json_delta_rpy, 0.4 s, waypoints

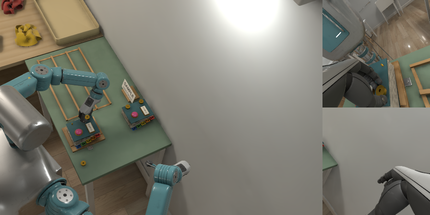R 468 -413 334, 0 0 -100, 100 -9 0, 72, tips 15 -12 123, 16 106 124, 6 44 74. L 467 164 90, 0 0 -100, 97 23 0, 25, tips 15 -27 124, 24 -67 126, 6 -66 125. Base. Camera -103 -664 1665, 47 33 -82, 70 -70 12

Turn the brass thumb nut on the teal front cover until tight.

{"right": {"position": {"x": -0.4, "y": 0.4, "z": 0.0}, "grip": 0.74, "thumb": {"thumb_x": -0.1, "thumb_y": 0.3, "thumb_z": 0.1}, "index": {"index_x": 0.2, "index_y": 0.1, "index_z": 0.4}, "middle": {"middle_x": 0.0, "middle_y": 0.0, "middle_z": -0.1}}, "left": {"position": {"x": -0.4, "y": 0.6, "z": 0.0}, "rotation": {"roll": 0.0, "pitch": -0.2, "yaw": 47.3}, "thumb": {"thumb_x": 0.2, "thumb_y": 0.0, "thumb_z": 0.0}, "index": {"index_x": 0.0, "index_y": 0.5, "index_z": 0.0}, "middle": {"middle_x": 0.1, "middle_y": -0.1, "middle_z": 0.0}}, "base": {"forward": -0.1, "left": -0.5, "turn_left": 0.0}}
